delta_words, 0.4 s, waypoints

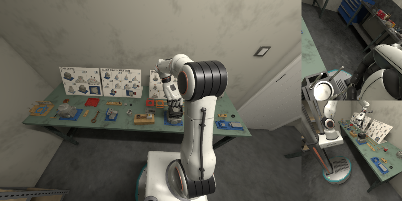R 172 599 469, 4 100 -6, 54 -7 -84, 0, tips 24 55 154, 26 83 156, 9 62 94, -14 59 84, -31 58 76. Base. Head 3 49. Camera 1634, 0 76 65, 100 0 0

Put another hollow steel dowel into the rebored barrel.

R down 5t501502499i501499499m500500501r501499501l501500500 B500500500
